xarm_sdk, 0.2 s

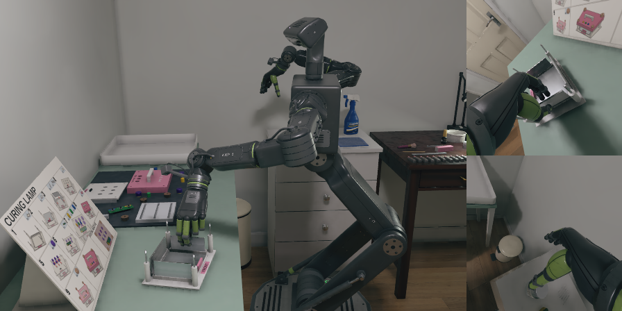R 220 -565 259, 2 -1 -100, 74 -67 2, 96, tips 15 -12 123, 21 106 124, 4 106 125, -13 107 122, -28 104 102. L 362 568 53, 2 4 -100, -3 -100 -4, 16, tips 15 -31 124, 24 -63 125, 6 -62 125, -10 -41 62, -22 -40 55. Base. Camera 52 1650 661, 15 -94 -31, -99 -15 -2
right.set_servo_cartesian([219.9, -564.8, 258.5, 178.8, -0.3, 48.1])
right.set_gripper_position(850)
right.move_thumb(15.0, -12.1, 123.1)
right.move_index(21.1, 105.7, 124.2)
right.move_middle(4.0, 106.3, 125.3)
right.move_ring(-12.5, 106.7, 121.6)
right.move_little(-28.2, 104.4, 102.2)
left.set_servo_cartesian([362.0, 568.5, 52.6, -177.6, -1.2, -1.6])
left.set_gripper_position(142)
left.move_thumb(15.1, -31.4, 124.0)
left.move_index(24.0, -62.6, 125.3)
left.move_middle(6.1, -62.1, 124.8)
left.move_ring(-9.6, -40.7, 61.6)
left.move_little(-21.8, -39.8, 55.5)
base.move(0.0, 0.0, 0.0)

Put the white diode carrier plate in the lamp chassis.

right.move_thumb(14.9, -12.0, 123.1)
right.move_index(21.1, 105.6, 124.3)
right.move_ring(-12.6, 106.7, 121.6)
left.set_servo_cartesian([361.8, 568.1, 68.4, -178.0, -1.0, -1.6])
left.set_gripper_position(136)
left.move_thumb(15.1, -31.7, 124.0)
left.move_index(23.9, -62.7, 125.2)
left.move_middle(6.1, -62.2, 124.8)
left.move_ring(-9.7, -40.9, 63.1)
left.move_little(-21.6, -39.7, 57.2)
base.move(-0.1, 0.0, 0.0)
